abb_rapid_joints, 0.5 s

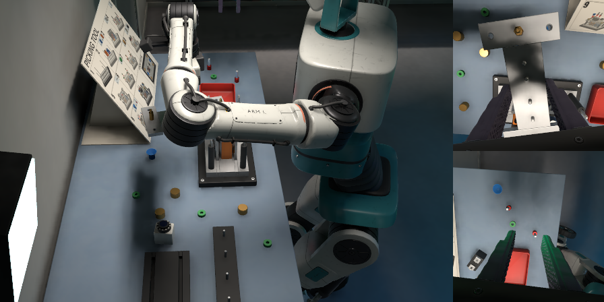R joints 120 67 -93 102 108 -112 -63, 400 -360 232, 0 0 -100, -98 -20 0, 42. L joints 106 33 -85 106 107 -99 -75, 404 110 173, 0 0 -100, 49 -87 0, 56. Torso joints 329. Base. Camera 77 1147 981, 16 -74 -65, -97 -22 2
T_ROB_R: MoveAbsJ [120.5,66.6,-92.9,102.2,107.9,-111.7,-62.7], vmax, fine, tool0;
T_ROB_R: g_MoveTo 42.3;
T_ROB_L: MoveAbsJ [105.8,32.5,-85.0,106.1,106.7,-99.2,-75.4], vmax, fine, tool0;
T_ROB_L: g_MoveTo 55.6;
Set_torso [328.7];
Set_base [0.0,0.0,0.0];

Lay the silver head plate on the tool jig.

T_ROB_R: MoveAbsJ [120.5,66.7,-92.8,102.2,107.9,-111.8,-62.7], vmax, fine, tool0;
T_ROB_L: MoveAbsJ [104.8,29.6,-80.9,111.1,108.1,-100.4,-108.0], vmax, fine, tool0;
T_ROB_L: g_MoveTo 45.7;
Set_base [0.1,0.0,0.0];
